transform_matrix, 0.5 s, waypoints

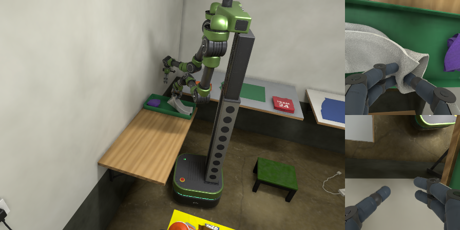R 447 -548 911, 3 20 -98, 0 98 20, 36, tips 0 -27 146, 12 26 147, -12 26 147. L 307 -210 943, 11 -13 -98, 98 -17 13, 4, tips 0 7 145, 12 -14 146, -12 -14 147. Base. Camera 178 1522 1959, 7 -82 -57, -99 -13 7
right matrix: -1.000 0.002 0.028 0.447 0.007 0.979 0.201 -0.548 -0.027 0.201 -0.979 0.911; gripper: 0.036; thumb: 0.000 -0.027 0.146; index: 0.012 0.026 0.147; middle: -0.012 0.026 0.147
left matrix: 0.182 0.977 0.110 0.307 0.977 -0.167 -0.135 -0.210 -0.113 0.131 -0.985 0.943; gripper: 0.004; thumb: 0.000 0.007 0.145; index: 0.012 -0.014 0.146; middle: -0.012 -0.014 0.147
base: 0.000 0.000 0.000

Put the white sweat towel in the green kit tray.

right matrix: -1.000 0.002 0.028 0.447 0.007 0.979 0.202 -0.547 -0.027 0.202 -0.979 0.911; gripper: 0.037; middle: -0.012 0.026 0.146
left matrix: 0.195 0.957 0.214 0.374 0.972 -0.160 -0.171 -0.222 -0.129 0.241 -0.962 0.870; gripper: 0.000; thumb: 0.000 -0.001 0.141; index: 0.012 -0.008 0.144; middle: -0.012 -0.008 0.144
